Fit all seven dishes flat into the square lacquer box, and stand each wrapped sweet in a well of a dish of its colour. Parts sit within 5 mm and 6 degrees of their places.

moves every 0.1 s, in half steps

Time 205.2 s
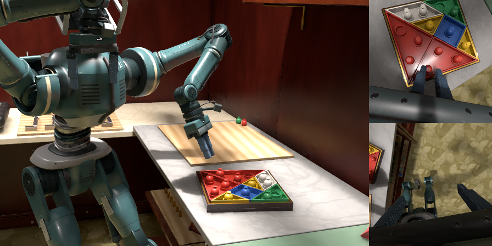C515 R439553518500600499433500426110e367515510 L519622586539590482458500409019e527531652

L500462500
L502482501
L502494501499500502500
L500500500
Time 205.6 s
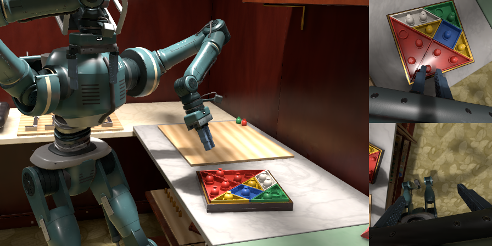C515 R439553518500600499433500426110e367515510 L519617587538591482458500409019e525528655

hold
hold
L502500501
L509500505501498498500
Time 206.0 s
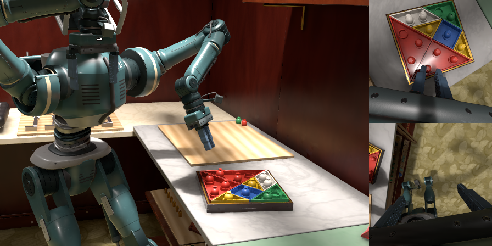C515 R439553518500600499433500426110e367515510 L519617587538591482458500409019e526528655

L518498508501494496500e495490503
L527496513500492494500e492484506
L536494518500490492500e490484512
L545490525501488490500e490484518
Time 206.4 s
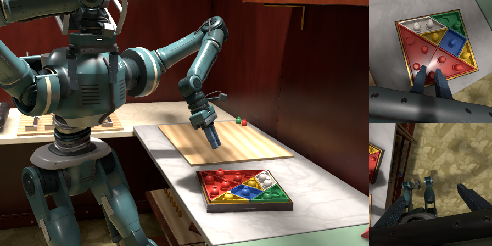C515 R439553518500600499433500426110e367515510 L526616590544589485464502407019e524526657

L553488531501486490500e487480521
L561486538500482487500e484478524
L567482546500480485500e483478528
L573478554500478485500e480476531
